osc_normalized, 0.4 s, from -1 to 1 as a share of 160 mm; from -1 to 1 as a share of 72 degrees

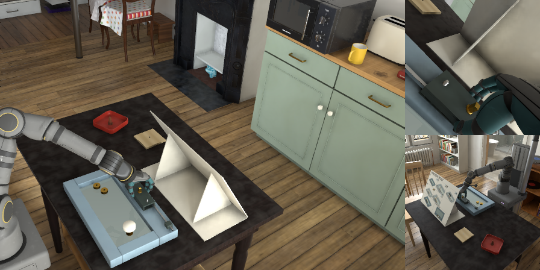R 518 -66 795, 0 0 -100, 100 -2 0, 40, tips 13 12 104, 20 65 105, 6 65 105. Base. Camera 5 -1025 1851, 50 63 -59, 81 -58 8

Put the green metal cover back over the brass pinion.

[0.004, -0.004, 0.079, 0.000, -0.001, 0.008, -0.11, -0.014, -0.161, 0.033, 0.009, 0.092, 0.015, 0.002, 0.085, 0.021, 0.000, 0.000, 0.000]
